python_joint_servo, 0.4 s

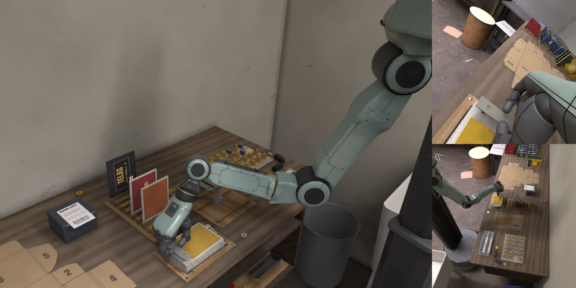R joints -53 19 85 25 -81 -48, 348 503 49, 2 -7 -100, -20 98 -7, 8, tips 23 36 129, 24 73 131, 8 53 80, -13 49 72. Torso joints 756. Base. Camera -426 928 899, 71 -52 -48, -57 -82 3
arm.servo_j([-0.917, 0.326, 1.486, 0.428, -1.419, -0.834])
arm.gripper.move(0.008)
arm.move_thumb(0.023, 0.036, 0.129)
arm.move_index(0.024, 0.073, 0.131)
arm.move_middle(0.008, 0.053, 0.080)
arm.move_ring(-0.013, 0.049, 0.072)
torso.move(0.756)
base.move(0.000, 0.000, 0.000)

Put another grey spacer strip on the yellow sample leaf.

arm.servo_j([-0.917, 0.323, 1.470, 0.429, -1.400, -0.842])
arm.gripper.move(0.000)
arm.move_thumb(0.022, 0.039, 0.127)
arm.move_index(0.025, 0.069, 0.129)
